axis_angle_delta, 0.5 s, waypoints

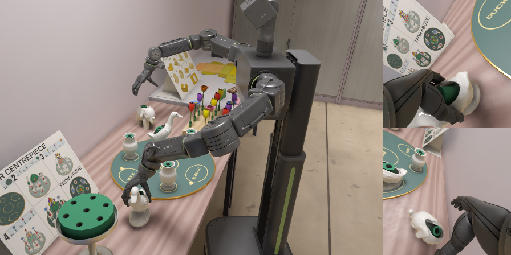R 544 -411 166, -17 -11 -98, 84 50 -20, 81, tips 13 -25 95, 18 103 95, 3 104 96, -11 104 93, -24 100 76. L 535 320 35, -16 33 -93, -98 8 20, 62, tips 15 -1 105, 17 -76 105, 3 -75 105, -10 -73 102, -23 -75 92. Base. Camera 423 1286 864, -7 -88 -48, -100 6 3

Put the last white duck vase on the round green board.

right position: 0.0 0.0 0.0; thumb: 0.0 0.0 0.0; middle: 0.0 0.0 0.0; ring: 0.0 0.0 0.0; little: 0.0 0.0 0.0
left position: 0.5 -2.6 7.3; rotation: -0.01 -0.01 -1.00 16.2; gripper: 4.7; thumb: -0.3 -4.5 -0.9; index: 0.0 2.7 -0.3; middle: 0.1 1.5 -0.2; ring: 0.0 0.6 0.0; little: 0.0 0.2 0.1
